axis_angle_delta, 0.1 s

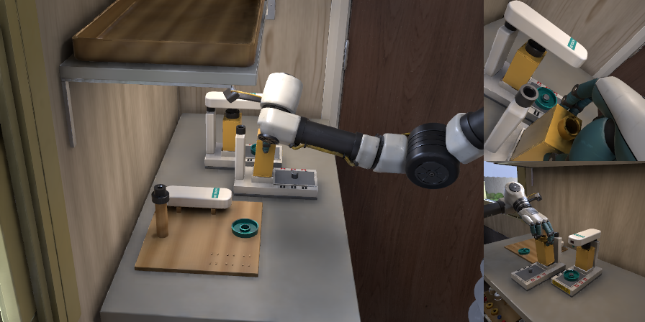R 508 -537 137, 7 -22 -97, -1 -98 22, 48, tips 16 14 125, 24 77 125, 7 77 125, -10 42 56, -22 41 51. Base. Camera 490 676 715, 5 -88 -47, -100 -7 2

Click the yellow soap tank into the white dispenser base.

position: 0.0 -0.1 -0.2; rotation: 0.67 0.74 0.00 2.6; gripper: 3.3; thumb: 0.4 4.3 -1.4; index: -0.2 -2.3 -0.5; middle: -0.1 -2.2 -0.7; ring: 0.0 0.0 0.0; little: 0.1 -0.1 0.0
